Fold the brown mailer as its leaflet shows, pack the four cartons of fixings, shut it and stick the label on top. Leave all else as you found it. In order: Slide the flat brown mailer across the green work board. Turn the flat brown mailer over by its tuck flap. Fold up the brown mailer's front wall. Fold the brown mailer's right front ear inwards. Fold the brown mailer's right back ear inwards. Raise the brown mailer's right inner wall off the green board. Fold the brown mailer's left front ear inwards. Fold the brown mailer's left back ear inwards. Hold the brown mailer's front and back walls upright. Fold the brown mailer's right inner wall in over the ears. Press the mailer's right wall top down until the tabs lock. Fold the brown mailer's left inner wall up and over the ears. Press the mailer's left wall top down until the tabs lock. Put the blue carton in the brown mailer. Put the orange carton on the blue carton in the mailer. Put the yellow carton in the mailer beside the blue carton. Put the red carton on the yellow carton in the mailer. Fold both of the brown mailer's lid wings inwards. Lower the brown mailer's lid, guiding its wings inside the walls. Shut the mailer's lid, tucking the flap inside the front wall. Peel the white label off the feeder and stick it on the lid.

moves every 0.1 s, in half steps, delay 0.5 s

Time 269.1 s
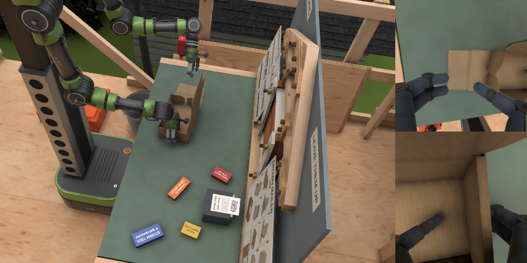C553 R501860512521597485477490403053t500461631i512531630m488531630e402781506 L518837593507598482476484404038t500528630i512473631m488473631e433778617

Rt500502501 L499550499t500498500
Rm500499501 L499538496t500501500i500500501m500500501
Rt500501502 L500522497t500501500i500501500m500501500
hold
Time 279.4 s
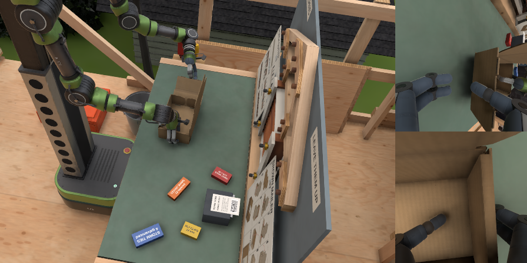C553 R502861512522597489478494403048t500467630i512532630m488532631e403781506 L517848588517572433483435426030t500524630i512477630m488477631e438776623

L485486435
Rm500495498 L485492435
L486500437500500500500t500501500
L487508444504500499500
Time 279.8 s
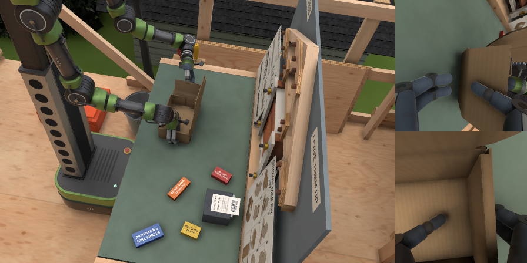C553 R502861512522597489478494403048t500467630i512532630m488532631e403781506 L514843573516569430484432429030t500524630i512477630m488477631e431778619

L491514460516500497500
L493518477529500493500
L496518487539500492500
L496520490543500491500
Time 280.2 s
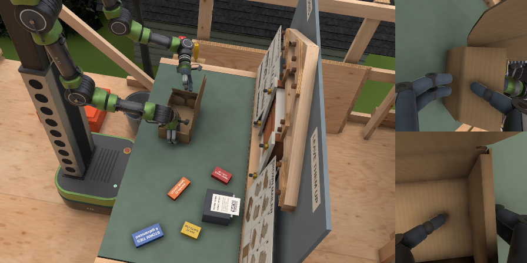C553 R502861512522597489478494403048t500467630i512532630m488532631e403781506 L511841562516570430484432429029t500523629i512477630m488477631e427779616

L498520491543500491500m500501500
Ri500493498 L497522494540500491500t500502501
Ri500493499 L499524496539500492500
Rt500499502 L500526497536500492500
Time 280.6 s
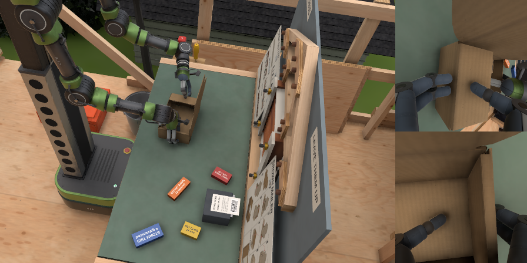C553 R502861512522597489478494403048t500467630i512532630m488532631e403781506 L511844559518578440482443420030t500524629i512477630m488476631e424780614

L501526499533500492500
L500526500530500492500
L500526500527500494500t500499500
L499526499524500494500
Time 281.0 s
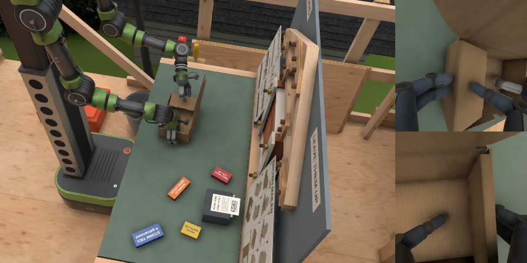C553 R502861512522597489478494403048t500467630i512532631m488532631e403781506 L510848558523590463479468408032t500525629i512477630m488476631e421780613

Ri500494498 L500526500524498494500
L500524500522500494500t500499500
L500520500517500495500t500498500m500501499
L500520500511500498500t500499500i500502500m500501500
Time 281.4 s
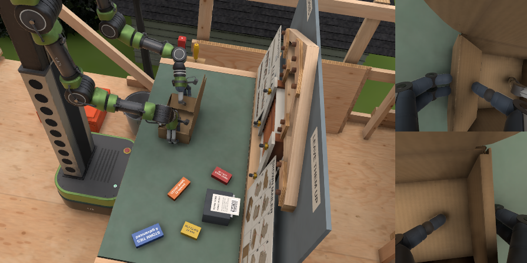C553 R502861512522597489478494403048t500467629i512532631m488532630e403781506 L510852558527594480478485404032t500525630i512477630m488477631e420781611

L501518501t500495498i500504499m500504499
Rt500500503 L501516501501500501500t500489494i500508497m500508497
Rm500496499 L501514504500500503500t500483490i500512494m500513494
Ri500495498 L501512504t500483490i500513494m500513494
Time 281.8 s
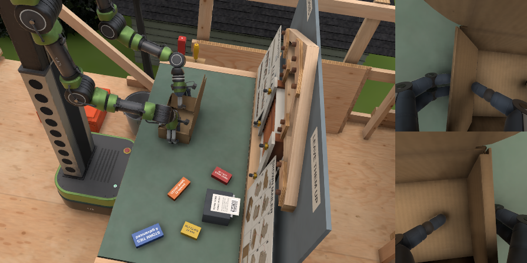C553 R502861512522597489478494403048t500466629i512532631m488532630e403781506 L510856558530595490478497403031t500525629i512477630m488477631e420780610

L500510506t500484491i500513495m500513495
L498508504501500501500i500512497
L498506504504498502500m500511497
Ri500494498 L498506504507498502500t500486492
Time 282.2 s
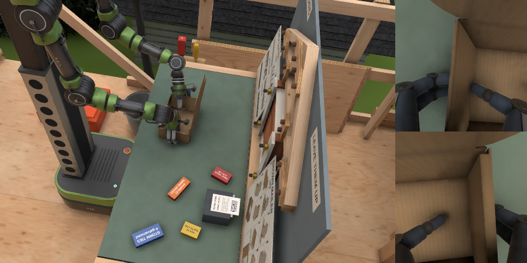C553 R502861512522597489478494403048t500467629i512532631m488532631e403781506 L511859559529595493478499402021t500519627i512481628m488481628e422780609

L498506504513496499500i500510498m500510498
L498508504517494498500t500486492m500510498
L500510506519494497500
L500512506520494495500t500486493i500510498m500510498
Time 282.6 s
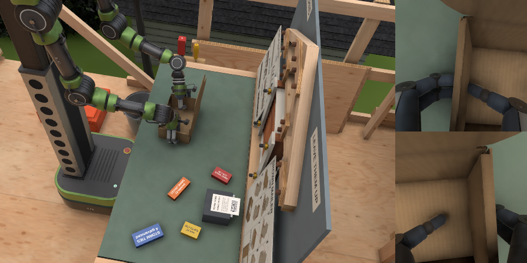C553 R502861512522597489478494403048t500467629i512532631m488532631e403781506 L511859560529596495479501402014t500516626i512485627m488485627e422780609

L500514506521494497500
L498516504521492497500
L498516504519494497500t500488493i500510497m500510497
L497516503516494497500
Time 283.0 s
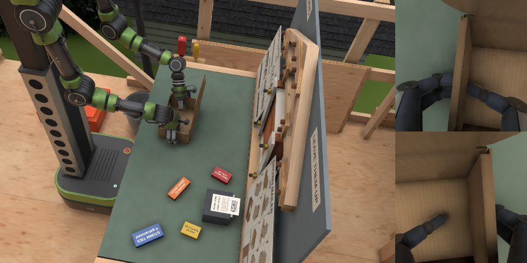C553 R502861512522597489478494403048t500467630i512532631m488532631e403781506 L511860560530595506481512402009t500514626i512488626m488488627e422780608

L497514503511496498500t500490495i500511496m500511496
Ri500494498
hold
Rm500495498
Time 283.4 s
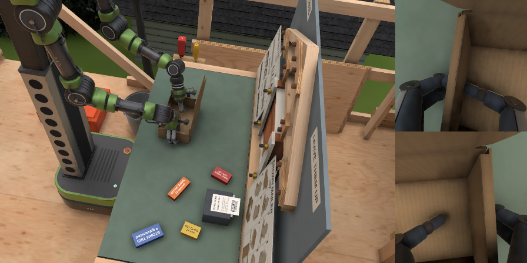C553 R502861512522597489478494403048t500467630i512532631m488532631e403781506 L511861561532593517485523404004t500510624i512489627m488489627e423779606

hold
hold
R496508501 Lt500491496m500512495
R493494501
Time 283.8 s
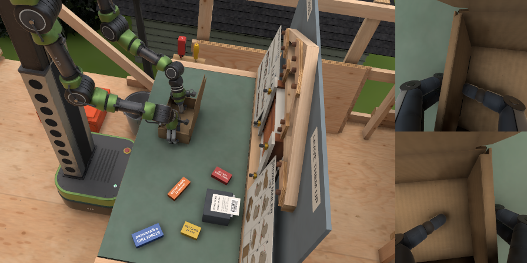C553 R502861512523597489478494403048t500467630i512532631m488532631e403781506 L512861561533592522487527405003t500509624i512489627m488489627e424779606

R491472502
R490446504t500495507i500498505m500500505 Lt500490494m500511496
R486424502496498498500t500485517i500505517m500507517
R478416496497496494500t500490510i500503510m500505510
R467424484499488490500t500493507i500507513m500508511
R462438470500482482500t500491501i500518505m500516505
R455458459502474472500t500482501i500522503m500521504
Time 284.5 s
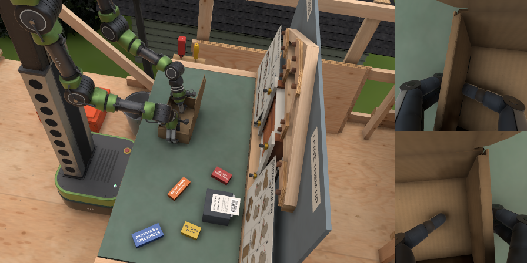C553 R501857512522597488478493403048t500465633i512530631m488530631e401781506 L512861561533592522487527405004t500509624i512488628m488488628e423780606

R453472456502468463500t500479501i500527500m500526501
R455480471501464456500t500484499i500519498m500519499
R458482492500462452500t500491500
R463484525500464452500
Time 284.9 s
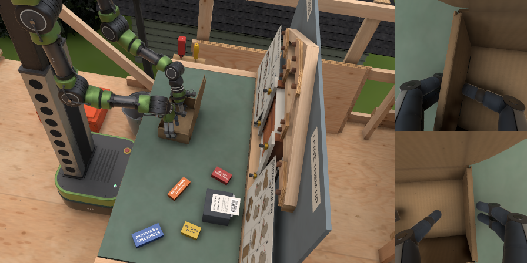C553 R497845510526596488482493402067t500454645i512537646m488539644e392782507 L512861561533592522487527405003t500509624i512489628m488488628e423779606

R470486554498468450500i500502500
R481488581497472455500
R489490599498476459500
R495490609498482464500
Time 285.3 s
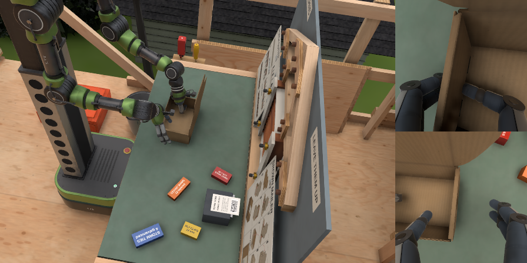C553 R490839504548587496500496400115t500433646i512565647m488565647e377781510 L512861561533592522487527405003t500509624i512489628m488488628e423779606

R500490610496486469500
R504492609497488473500
R509496602498488477500
R516502587502492482500
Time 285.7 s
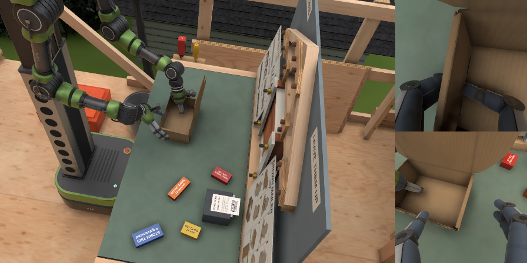C553 R485836516573568508519492402120t500431646i512568647m488568647e366779512 L512861561533592522487527405003t500509624i512489628m488488628e423779606

R527506569505494488500
R538512549512496495500
R548516532514498501500
R544516519515498502500
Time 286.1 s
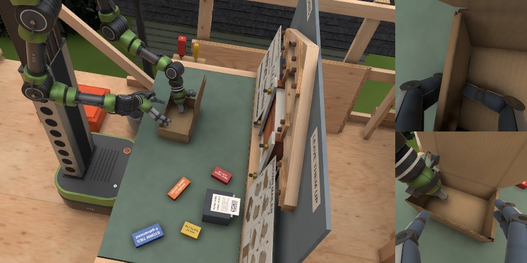C553 R486834533582556512524486404120t500431646i512568647m488568647e362778505 L512861561533592522487527405003t500509624i512489628m488488628e423779606

R535514512511500503500
R521508505507500502500
hold
hold
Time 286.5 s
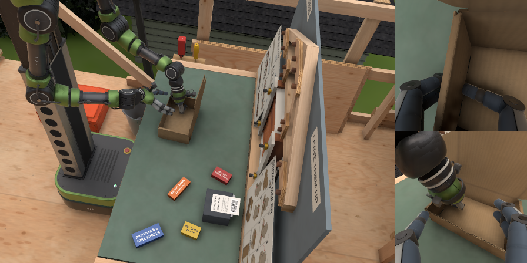C553 R491835545585550517526488404120t500431646i512568647m488568647e369780503 L512861561533592522487527405003t500509624i512489628m488488628e423779606

hold
hold
hold
hold
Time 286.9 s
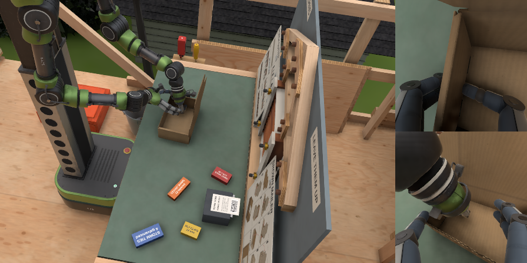C553 R497838547584550520526495404120t500431646i512568647m488568647e374781505 L512861561533592522487527405003t500509624i512489628m488488628e423779606

R499502501
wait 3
R511508498507500502500
R521516497515500505500
R521526497521502505500
R511532498521502505500
R503534497514500504500
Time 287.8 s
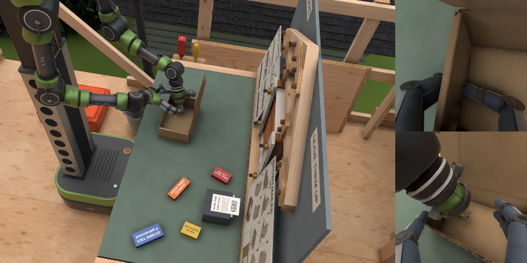C553 R497838547584550520526495404120t500431646i512568647m488568647e374781505 L512861561533592522487527405003t500509624i512489628m488488628e423779606

R500534494
R500536494t500501500
R497540494t500503500
R497544497t500505501
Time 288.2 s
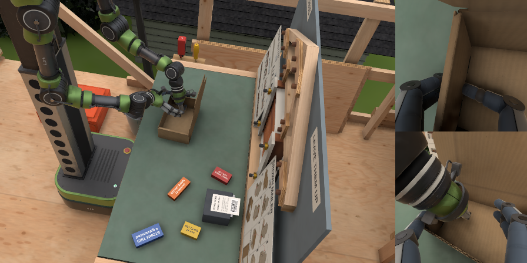C553 R500842546583550525525506403120t500430646i512568647m488568647e379781506 L512861561533592522487527405003t500509624i512489628m488488628e423779606

R495544497t500508502
R494540500t500509503
Rt500512504
Rt500514505
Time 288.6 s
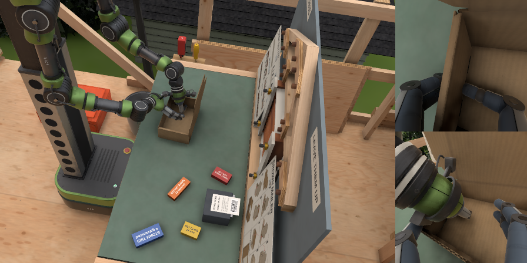C553 R500844545583548529526513404125t500425644i512568647m488568647e382782507 L512861561533592522487527405004t500509624i512489628m488488628e424779606

Rt500515506
Rt500517506
R493534501t500518506
R494542500t500519506
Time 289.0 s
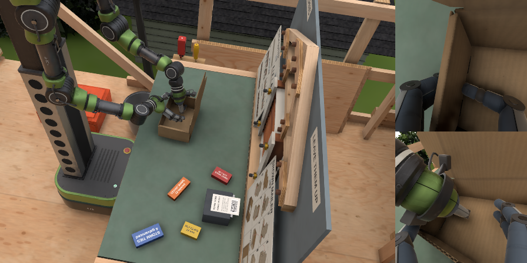C553 R501845545583547530525517405126t500423642i512568647m488568647e383782507 L512861561533592522487527405004t500509624i512488628m488488628e424779606

R495550497t500520506
R495550497t500521507
Rt500523507
Rt500525507
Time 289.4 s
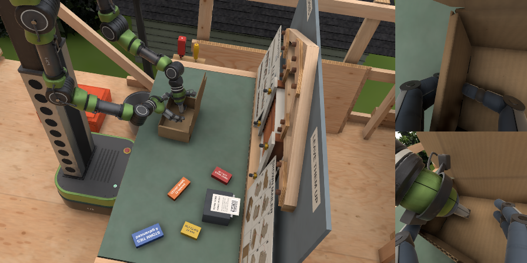C553 R500845545583547531526518405126t500425643i512568647m488568647e383782507 L512861561533592522487527405004t500509624i512488628m488488628e424779606

Rt500527507
Rt500529507
Rt500530508
Rt500531507
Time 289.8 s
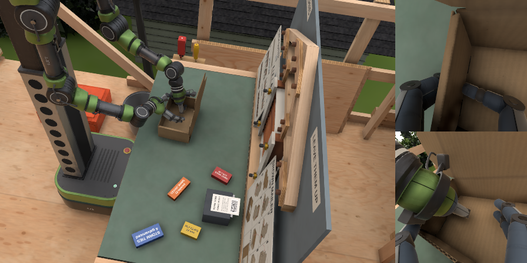C553 R501846544583546532526520405126t500423643i512568647m488568647e385782507 L512861561533592522487527405004t500509624i512488628m488488628e424779606

R494548500t500532507
R496554498t500533507
R496560496t500533507
R496560496470502503500t500535507
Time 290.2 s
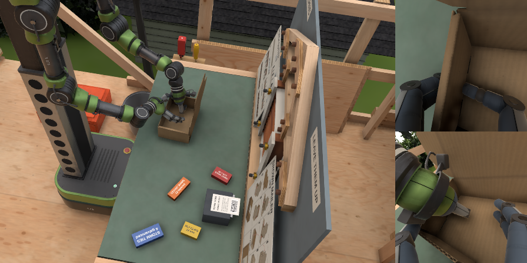C553 R500846545583546533526521406126t500424643i512568647m488568647e385782507 L511861561533592522487527405004t500509624i512489628m488488628e424779606

Rt500536507
hold
Rt500537507
hold
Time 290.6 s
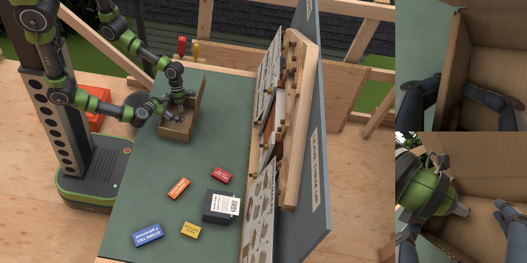C553 R500846544583545534527522406126t500425643i512568647m488568647e385782507 L511861561534592522487527405004t500509624i512489628m488489628e424779605

hold
R496548501t500538506 Lt500492496i500508497m500509496
R494538503t500537507i500501500m500502500 Lt500494497i500506498m500508497
R496532504t500536507 Lt500496499i500505499m500506498
R497526503i500501500 Lt500497499i500504499m500505498
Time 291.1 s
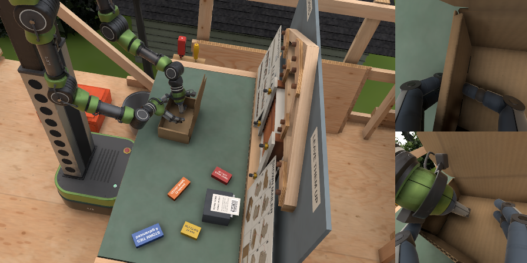C553 R500847544582545535527523407126t500425643i512568647m488568647e386782507 L511861561534592522487528405004t500509624i512489628m488489628e424779605

R499524501 L500510503494502503500i500504500m500505499
R500524500t500531506 L500506503488504505500t500498500i500503500m500504499
R501526499 L501504501484506506500
R501528499t500528505 L501500501483508505500i500503499
R503528497 L501500501487506504500t500497499i500504499
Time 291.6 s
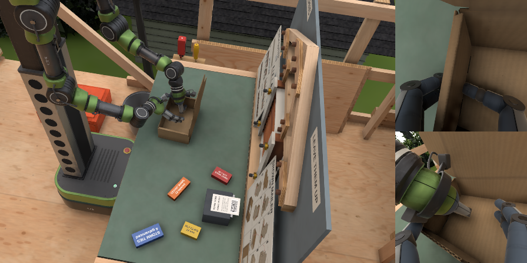C553 R500845545582546534527521406123t500430645i512569647m488570646e384782507 L511861561533592522487527405004t500509625i512489629m488488628e424779605

Rt500526504
Rt500525504 Lt500496498m500504499
hold
Rt500524504
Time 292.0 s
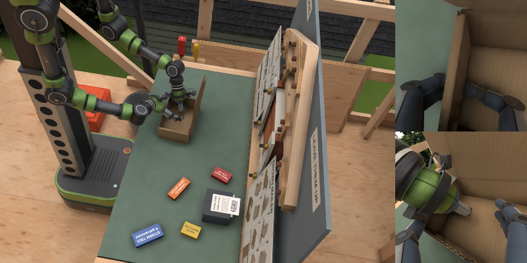C553 R499844546582547533528517405120t500433647i512569647m488570646e382782507 L511861561532594514484520403005t500511626i512488630m488488629e423780607

Rt500523504 L503504500
Rt500522504 Lt500495498
hold
Rt500521504
hold
R501522499t500520504
